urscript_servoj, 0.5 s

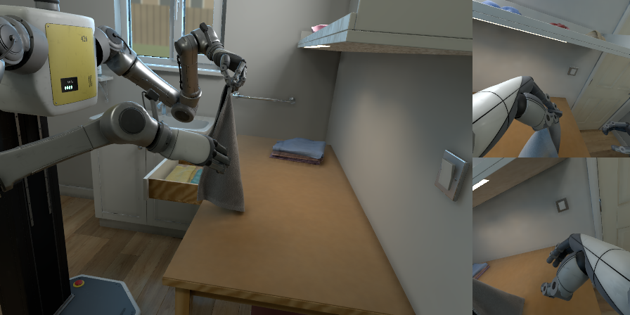R joints 16 57 -26 131 39 -44 90, 588 -190 1101, 15 81 -57, 98 -18 0, 43, tips 14 22 134, 25 80 136, 6 81 135, -12 81 131. L joints 39 32 -15 137 44 -92 87, 588 92 1251, 10 -73 -67, -99 -14 0, 0, tips 17 -43 134, 26 -54 136, 3 -51 135, -12 -51 131. Torso joints 834. Base. Camera 735 -912 1363, -11 94 -33, 99 14 8
servoj([0.2718, 0.9907, -0.4595, 2.2779, 0.6789, -0.7647, 1.5778]) # right
rq_move(150) # right
set_thumb([0.014, 0.022, 0.134]) # right
set_index([0.025, 0.080, 0.136]) # right
set_middle([0.006, 0.081, 0.135]) # right
set_ring([-0.012, 0.081, 0.131]) # right
servoj([0.6870, 0.5622, -0.2623, 2.3865, 0.7704, -1.6077, 1.5245]) # left
rq_move(255) # left
set_thumb([0.017, -0.043, 0.134]) # left
set_index([0.026, -0.054, 0.136]) # left
set_middle([0.003, -0.051, 0.135]) # left
set_ring([-0.012, -0.051, 0.131]) # left
set_torso([0.834])
set_base([0.000, 0.000, 0.0000])

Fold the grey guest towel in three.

rq_move(149) # right
set_thumb([0.014, 0.021, 0.134]) # right
set_thumb([0.021, -0.077, 0.118]) # left
set_index([0.020, -0.034, 0.126]) # left
set_middle([0.006, -0.041, 0.130]) # left
set_ring([-0.012, -0.053, 0.131]) # left
set_base([0.000, 0.000, 0.0001])
